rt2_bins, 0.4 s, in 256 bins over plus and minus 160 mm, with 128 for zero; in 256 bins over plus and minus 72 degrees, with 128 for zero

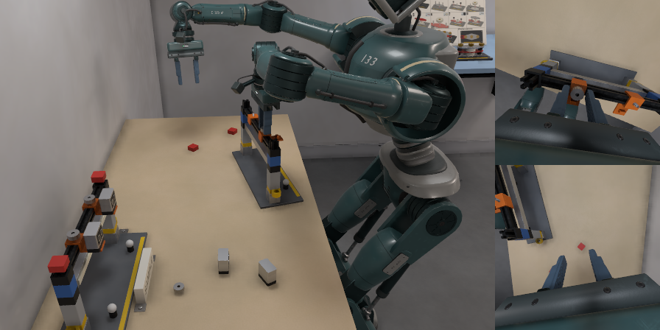R 586 -285 257, -5 26 -97, 98 21 0, 43. L 363 -35 200, 0 0 -100, 22 -98 0, 31. Base. Camera 473 1076 734, -5 -86 -51, -100 6 -1

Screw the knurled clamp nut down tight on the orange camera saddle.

0 128 128 128 128 128 128 155 128 128 128 128 128 141 226 128 128 128
